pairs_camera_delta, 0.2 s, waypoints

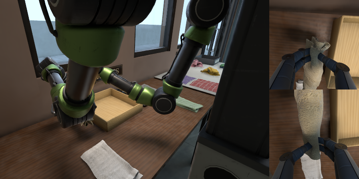R -240 128 730, -5 91 40, 69 -26 67, 11, tips 0 -13 143, 12 14 146, -12 15 146. L -360 82 830, -4 91 41, 69 -27 67, 9, tips 0 14 143, 12 -12 145, -12 -11 145. Base. Camera 546, 4 -91 -41

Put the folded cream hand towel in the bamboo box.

R: position x=+20 y=-19 z=+24 rotation rx=+0.2 ry=-0.4 rz=-0.7 grip=-10 thumb thumb_x=+0 thumb_y=+24 thumb_z=-13 index index_x=+0 index_y=-22 index_z=-10 middle middle_x=+0 middle_y=-21 middle_z=-9 | L: position x=+18 y=-20 z=+22 rotation rx=+0.3 ry=-0.5 rz=-0.8 grip=-9 thumb thumb_x=+0 thumb_y=-24 thumb_z=-13 index index_x=+0 index_y=+21 index_z=-10 middle middle_x=+0 middle_y=+20 middle_z=-9 | base forward=+0 left=+0 turn_left=+0.0
